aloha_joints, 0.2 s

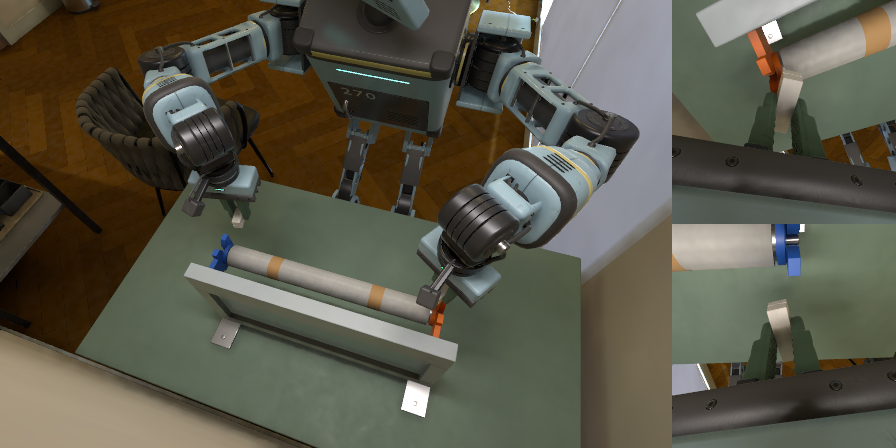R joints 129 27 -82 82 97 -104 43, 565 -150 264, -1 0 -100, 22 -98 0, 16. L joints 135 35 -88 71 98 -103 4, 606 262 283, 1 0 -100, -55 -84 -1, 16. Torso joints 370. Base. Camera 885 204 883, -49 -22 -85, -35 94 -5
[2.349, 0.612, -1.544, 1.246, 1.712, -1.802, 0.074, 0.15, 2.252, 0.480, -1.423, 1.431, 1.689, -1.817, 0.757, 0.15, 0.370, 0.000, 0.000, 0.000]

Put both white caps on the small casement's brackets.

[2.360, 0.613, -1.549, 1.178, 1.707, -1.819, 0.298, 0.00, 2.323, 0.445, -1.496, 1.243, 1.708, -1.805, 0.695, 0.00, 0.369, 0.000, 0.000, 0.000]
